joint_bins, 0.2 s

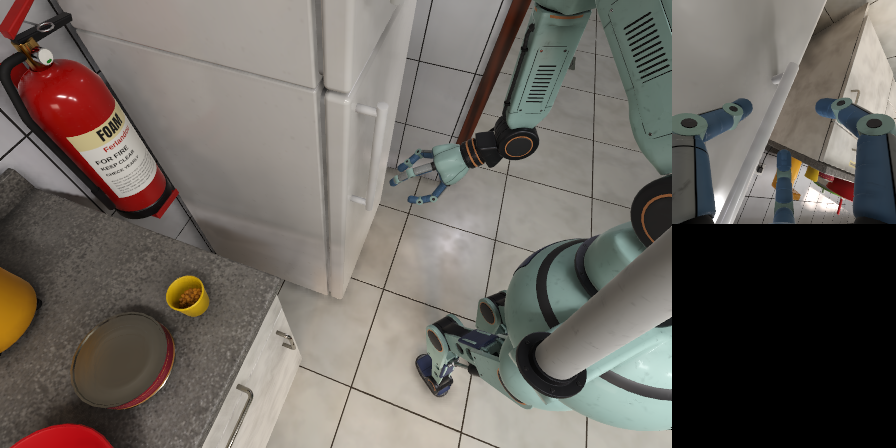R joints 2 46 138 -60 -56 -101, 359 162 825, 34 70 -63, -90 45 1, 73, tips 0 -45 147, 39 22 147, -39 22 147. Torso joints 288. Camera -58 523 1510, 47 -21 -86, -41 -91 0

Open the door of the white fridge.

125 137 122 127 116 124 132 128 128 128 128 128 128 128 128 128 128
